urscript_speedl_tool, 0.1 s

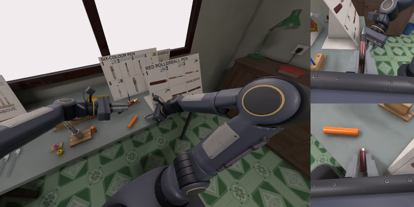R -39 511 389, -69 70 17, 24 0 97, 16. L -149 377 348, 85 36 38, 41 0 -91, 12. Base. Camera 527, 0 71 70, 100 0 0

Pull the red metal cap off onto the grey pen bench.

speedl(in_tool([-0.003, -0.002, -0.002, 0.00, -0.04, 0.01]), a=5) # right
rq_move(185) # right
speedl(in_tool([0.002, 0.003, 0.003, 0.02, 0.29, -0.04]), a=5) # left
rq_move(255) # left
set_base([0.000, 0.000, 0.00])
